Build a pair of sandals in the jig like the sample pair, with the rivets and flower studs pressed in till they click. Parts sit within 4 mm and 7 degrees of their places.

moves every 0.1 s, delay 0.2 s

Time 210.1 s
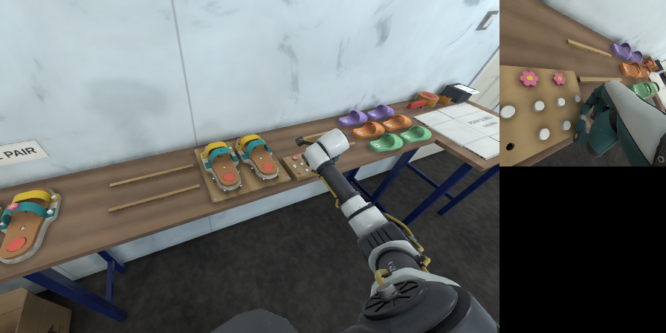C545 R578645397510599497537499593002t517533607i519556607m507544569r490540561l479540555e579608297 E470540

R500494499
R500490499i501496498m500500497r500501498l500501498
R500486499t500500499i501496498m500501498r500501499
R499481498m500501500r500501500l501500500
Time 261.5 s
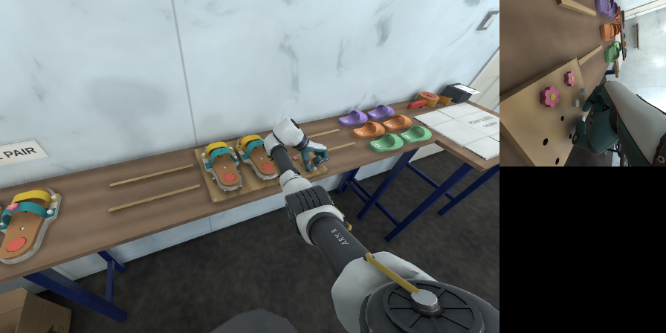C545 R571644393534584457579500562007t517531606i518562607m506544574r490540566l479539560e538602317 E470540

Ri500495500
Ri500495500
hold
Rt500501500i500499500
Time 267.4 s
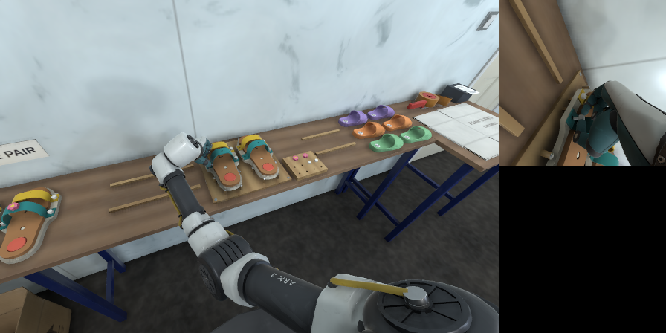C545 R468635390548584526453500588002t517533606i519556608m507544567r490541560l479540554e493611289 E470540

R500502498
R499502498
R499502498
hold
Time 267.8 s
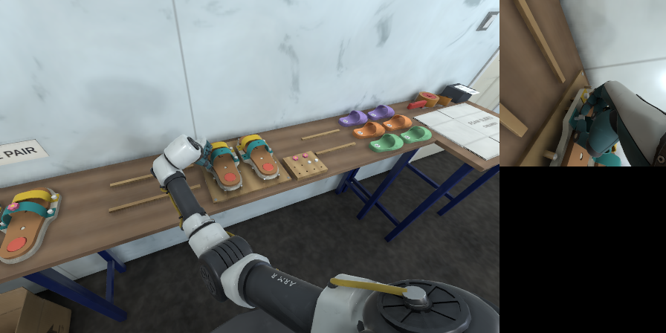C545 R468637390548584526453500588002t517533606i519556608m507544567r490541560l479540554e494611289 E470540

hold
R500498498
hold
hold
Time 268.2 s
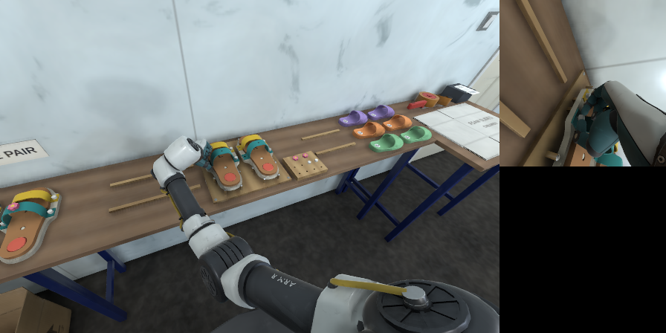C545 R468637390548584526453500588002t517533606i519556608m507544567r490541560l479540554e494612288 E470540

Rt500500501i500499499
Rt500500501i500499500
Rt500498500i500502500
Rt500495500i500505500
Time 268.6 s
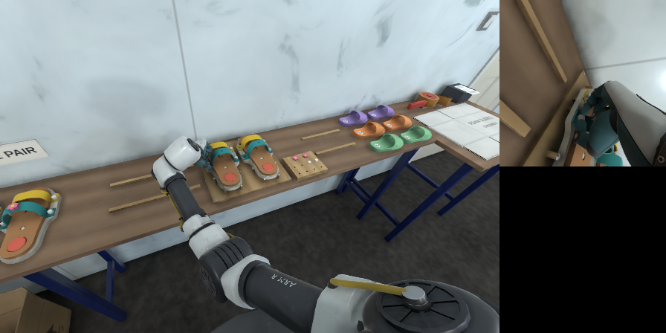C545 R468637390548584526453500588002t517533607i519556608m507544567r490541560l479540554e494612288 E470540

Rt500495499i499507500
Rt500498500i499506500m500500503r500500502l500500502
Ri499504500m500500505r500499505l500498503
Rm500500505
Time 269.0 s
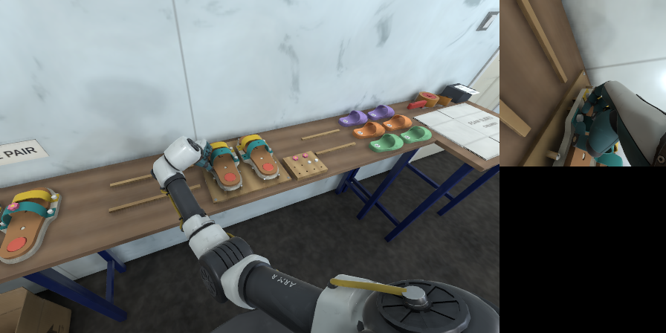C545 R468637390548584526453500588010t517528606i518563608m506544569r490541561l479540555e494612288 E470540

R500496500501500501500m500500504r500499503l500499503
R499493501502500502500r500500502
R499492503504502505500
R499493506506503508500
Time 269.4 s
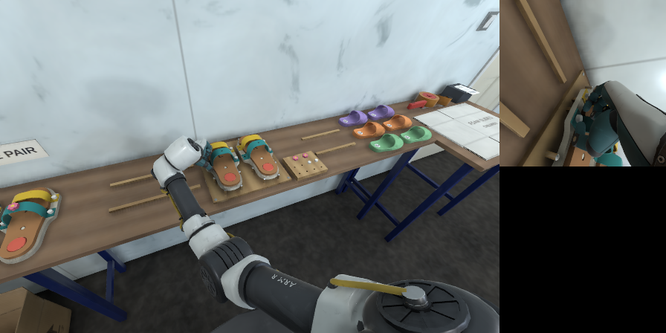C545 R468636390546584527453498588010t517529606i517565608m507544573r490540565l478539558e494612288 E470540

R500495508507503509500l500500501
R500498506505502507500
R500501503503502504500
R499503500
